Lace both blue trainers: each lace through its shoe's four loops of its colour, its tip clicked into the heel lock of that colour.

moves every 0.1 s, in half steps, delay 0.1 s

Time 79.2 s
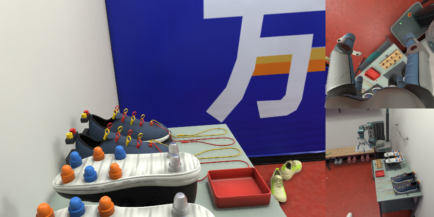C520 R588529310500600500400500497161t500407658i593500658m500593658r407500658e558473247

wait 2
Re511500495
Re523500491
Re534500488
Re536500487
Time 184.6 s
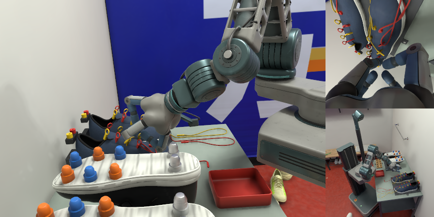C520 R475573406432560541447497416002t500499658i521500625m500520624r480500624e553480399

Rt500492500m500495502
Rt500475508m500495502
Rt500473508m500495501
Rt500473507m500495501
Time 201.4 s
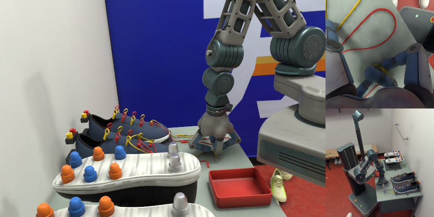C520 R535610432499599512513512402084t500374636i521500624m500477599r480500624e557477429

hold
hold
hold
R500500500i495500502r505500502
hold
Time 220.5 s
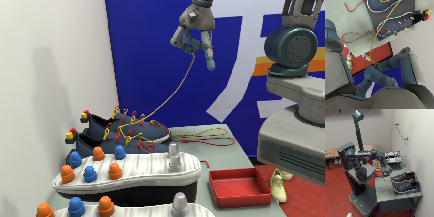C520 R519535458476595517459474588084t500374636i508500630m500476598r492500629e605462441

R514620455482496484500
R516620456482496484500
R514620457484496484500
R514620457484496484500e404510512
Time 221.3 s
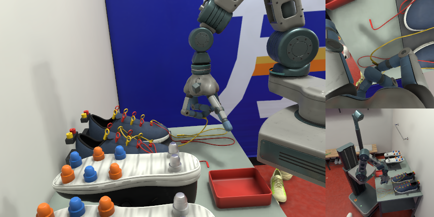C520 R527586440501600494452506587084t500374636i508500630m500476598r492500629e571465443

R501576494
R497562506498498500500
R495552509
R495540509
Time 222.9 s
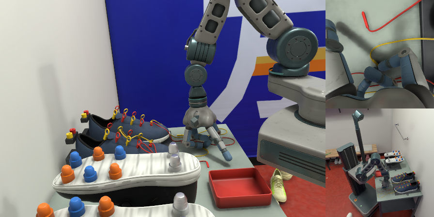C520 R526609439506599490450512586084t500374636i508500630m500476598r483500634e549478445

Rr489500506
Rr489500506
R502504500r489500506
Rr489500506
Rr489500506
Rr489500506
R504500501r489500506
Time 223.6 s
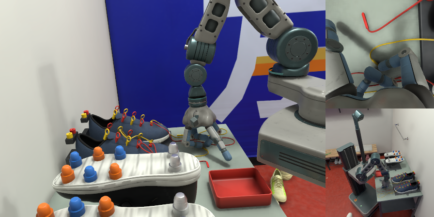C520 R526609439506599490450512586084t500374636i508500630m500476598r477500636e549477445

R504494501498502500500r489500506
R502484500498508500500r488500505
R502474498500516500500r488500505
R503466494500532500500r488500504
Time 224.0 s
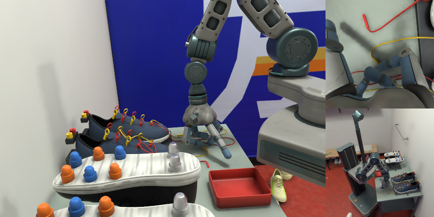C520 R526606439506599489454512588084t500374636i508500630m500476598r466500641e551476445

R503466490500542500500r494500504
R505474493500540500500r498500503
R503482494500528500500r500500503
R500490498498516500500r499500503
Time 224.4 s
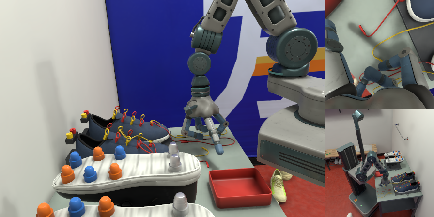C520 R527600437503599489479512597084t500374636i508500630m500476598r458500646e557471444

Rr498500503
R500500500500500500500r497500503
Rr497500503
Rt500518514i510500496m500510510r513500490
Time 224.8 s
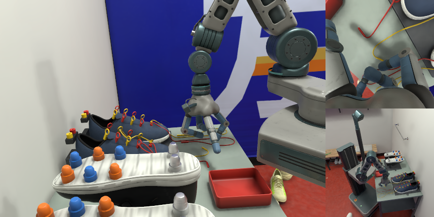C520 R527599437502599488484512598084t500374636i508500630m500476598r456500649e559470444

Rt500559531m500535524r524500476
Rt500599527m500538523
Rt500596510i505500497m500530516
Rt500563495i504500498m500515504r504500493
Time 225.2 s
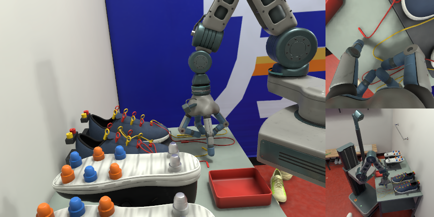C520 R527599437502599488483512598039t500449668i518500626m500507620r477500629e559470444

Rt500528493i503500499m500506501
Rt500514495m500506501
Rt500510496
hold
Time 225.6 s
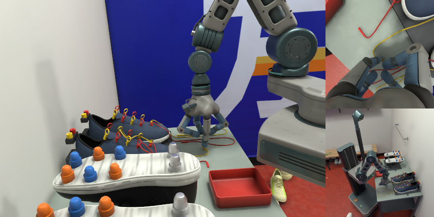C520 R527599437502599488483512598004t500495660i521500624m500518623r479500625e559470444

Rt500492501m500495502
Rt500492501m500495502
Rt500492501m500495502
Rt500477507m500495502
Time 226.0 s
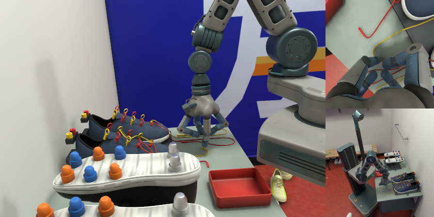C520 R527599437502599488483512598005t500492659i521500624m500516626r479500625e559470444

Rt500473508m500495501
Rt500473507m500495501
Rt500472503m500494500
Rt500472501m500494499
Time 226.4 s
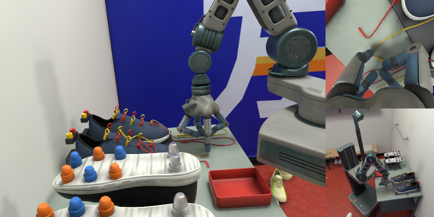C520 R527599437502599488483512598029t500463668i521500624m500510627r479500625e559470444

Rt500472498m500494498
Rt500476497m500493496
Rt500479495m500493496
Rt500481494m500493496
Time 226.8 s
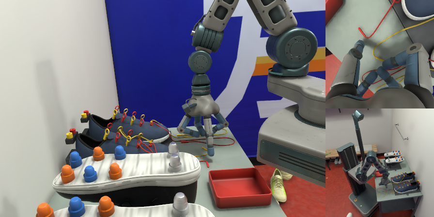C520 R527599437502599488483512598056t500428666i521500624m500503625r479500625e559470444

Rt500485495m500493495
Rt500489495m500494500
Rt500486493m500494495
Rt500486492m500494494
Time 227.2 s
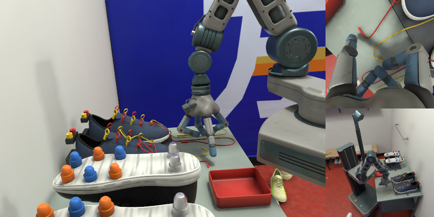C520 R527599437502599488483512598066t500410660i521500624m500495621r479500625e559470444

Rt500481489m500494492
Rt500480487m500494493
Rt500481486m500494494
Rt500484487m500495494
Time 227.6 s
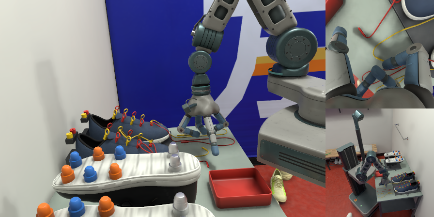C520 R527599437502599488483512598083t500386646i521500624m500488613r479500625e559470444

Rm500495494
Rm500495494
Rt500499499m500495494
Rm500495493
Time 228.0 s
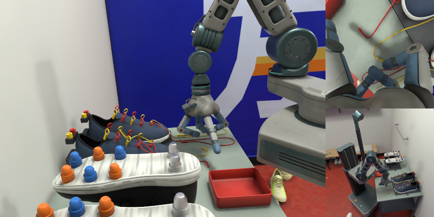C520 R527599437502599488483512598089t500374636i521500624m500482606r479500625e559470444

Rm500495493
Rm500497495
R500502500500498500500
R503504496500490500500
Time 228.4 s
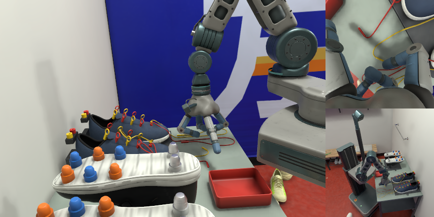C520 R527599437502599488483512598084t500374636i521500624m500477599r479500625e559470444

R505510493500480500500
R510518487500466500500
R512528483500456500500
R510534485500464500500
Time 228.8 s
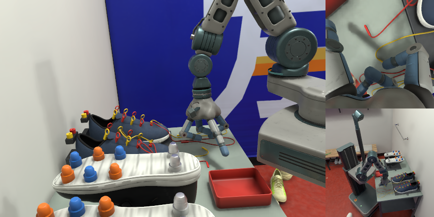C520 R529602435504599489465512593084t500374636i521500624m500477599r479500625e556472443

R507536491500476500500
R503532496
R502526500
R500516500500500500500
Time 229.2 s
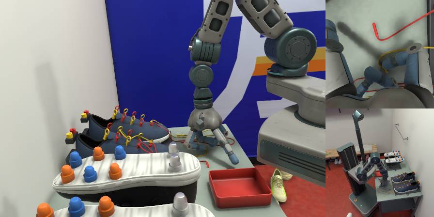C520 R530610433506599489451512586084t500374636i521500624m500477599r479500625e550476442

R500508500
R500504500
hold
hold
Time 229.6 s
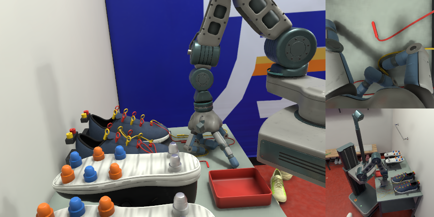C520 R530611434506599489451512586084t500374636i521500624m500477599r479500625e547478442

hold
Ri495500502r505500502
hold
Ri495500502r505500502
Ri495500502r505500502
Ri495500502r505500502
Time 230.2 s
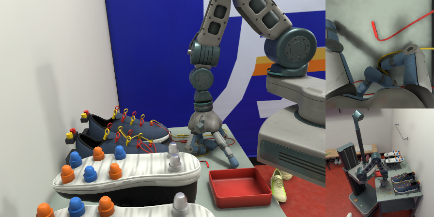C520 R530611434506599489451512586084t500374636i517500626m500477599r484500626e547478442

Ri495500501r505500501
Ri495500501r505500501
Ri495500501r505500501
Ri495500501r505500501
